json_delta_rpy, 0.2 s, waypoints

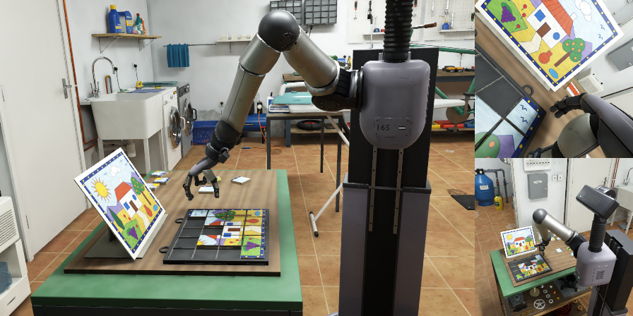R 243 -486 867, -2 10 -99, 14 -98 -10, 63, tips 13 2 105, 20 77 105, 5 77 105, -8 34 55. Base. Camera 1198 -40 1266, -91 -32 -27, -33 94 -4

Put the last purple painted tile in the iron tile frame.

{"arm": {"position": {"x": -91.8, "y": -101.6, "z": 0.0}, "rotation": {"roll": -2.2, "pitch": -0.3, "yaw": -5.0}, "grip": 0.79, "thumb": {"thumb_x": 0.1, "thumb_y": 0.1, "thumb_z": 0.0}, "index": {"index_x": 0.0, "index_y": 0.0, "index_z": -0.1}, "middle": {"middle_x": -0.1, "middle_y": 0.5, "middle_z": 0.0}, "ring": {"ring_x": 0.2, "ring_y": 0.4, "ring_z": -0.2}}, "base": {"forward": -0.2, "left": 0.0, "turn_left": 0.0}}
